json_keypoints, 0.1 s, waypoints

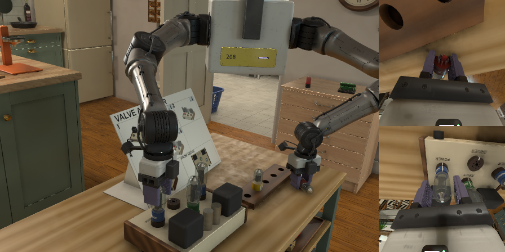R 693 -294 140, 0 0 -100, -91 42 0, 48. L 384 162 14, 0 0 -100, -32 95 0, 30. Base. Camera 1469 -243 602, -94 2 -34, 1 100 4
{"right": {"points": [692.8, -293.3, 260.3, 723.4, -308.2, 140.3, 661.9, -279.3, 140.3]}, "left": {"points": [383.9, 162.7, 134.3, 375.7, 186.1, 14.2, 391.7, 138.3, 14.3]}, "base": [0.0, 0.0, 0.000]}

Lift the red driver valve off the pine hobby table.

{"right": {"points": [692.6, -292.9, 300.3, 723.4, -308.1, 180.4, 661.9, -279.3, 180.2]}, "left": {"points": [383.5, 162.0, 174.3, 380.5, 171.7, 54.3, 386.9, 152.7, 54.2]}, "base": [0.2, 0.1, 0.000]}
